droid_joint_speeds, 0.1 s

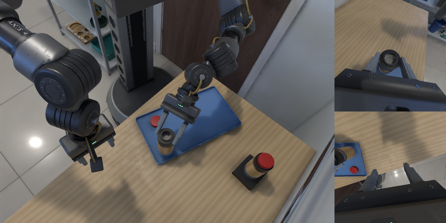R joints 122 48 -131 89 -74 21 -59, 536 -462 186, 0 0 -100, 8 -100 0, 72. L joints 63 -12 -63 66 -47 -30 -116, 577 -261 119, 31 -72 -62, -92 -40 0, 54. Torso joints 706. Base. Camera 795 -454 776, -38 32 -87, 57 82 5

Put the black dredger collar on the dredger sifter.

[0.01, 0.01, 0.00, 0.03, -0.01, -0.01, 0.02, 0.35, 0.03, 0.02, 0.03, 0.06, -0.06, -0.02, 0.06, 0.66, 0.000, 0.000, 0.000, 0.00]
